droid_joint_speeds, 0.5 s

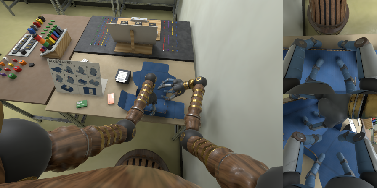R joints -17 19 32 71 43 -98 -23, 662 -68 130, 2 81 -59, 97 12 19, 74, tips 0 -47 179, 47 0 179, 0 47 179, -45 7 178. L joints -43 24 37 64 -8 -111 -33, 511 32 35, -48 -1 -88, -63 69 34, 73, tips 0 47 178, 47 0 179, 0 -46 178, -46 0 178. Torso joints 572. Base. Camera 96 10 1020, 49 8 -87, 16 -99 0

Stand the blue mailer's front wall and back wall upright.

[-0.04, -0.30, -0.05, 0.30, 0.23, -0.02, -0.60, 0.62, 0.000, 0.000, 0.000, 0.000, 0.000, 0.000, 0.000, 0.000, 0.000, -0.004, -0.015, 0.000, 0.01, 0.01, 0.00, -0.01, 0.00, 0.00, 0.00, 0.45, 0.000, 0.001, 0.003, 0.000, 0.000, 0.000, -0.001, -0.002, 0.000, -0.002, 0.000, 0.000, 0.000, 0.000, 0.000, 0.000]
